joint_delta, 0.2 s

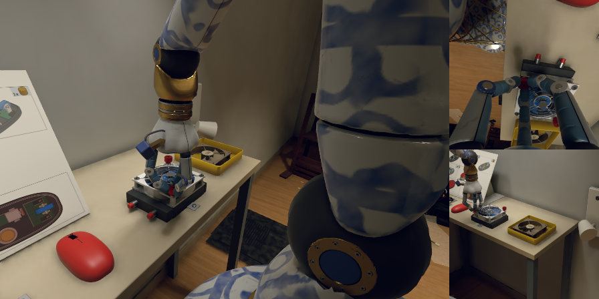R joints 17 6 -15 130 2 44 -3, 334 -169 74, 0 -1 -100, 86 -51 0, 13, tips 0 -15 146, 13 7 146, -12 8 146. Torso joints 423. Base. Camera 132 204 342, 25 -89 -38, -94 -31 11

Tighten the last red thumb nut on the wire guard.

R476501475498504504796487t500513493i484490490m515488490 B500500500
